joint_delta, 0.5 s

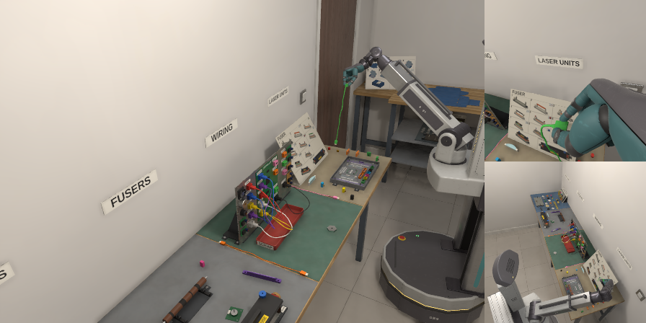R joints 29 125 131 45 -92 10, 617 -119 1315, 11 66 -74, 99 -16 0, 0, tips 17 34 122, 16 60 122, 7 33 70, -8 29 64, -17 31 57. Torso joints 601. Base. Camera 423 2014 1964, 33 -82 -47, -94 -35 -6

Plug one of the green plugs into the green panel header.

R479513478497495514501t500507498i501495499m500500501r500500499l501500502 B500500500
